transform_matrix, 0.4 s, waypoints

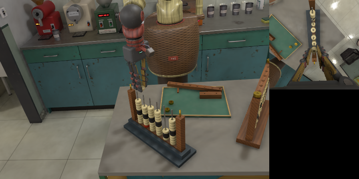R 732 -165 271, 0 1 -100, 70 -72 -1, 24. Base. Camera 1549 -79 781, -83 -12 -54, -6 99 -12
matrix: 0.716 0.698 -0.005 0.732 0.698 -0.716 0.006 -0.165 0.000 -0.007 -1.000 0.271; gripper: 0.024
base: 0.000 0.000 0.000

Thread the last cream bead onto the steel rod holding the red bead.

matrix: 0.725 0.688 -0.010 0.736 0.688 -0.725 0.003 -0.161 -0.005 -0.009 -1.000 0.243; gripper: 0.019
base: 0.001 0.000 0.000
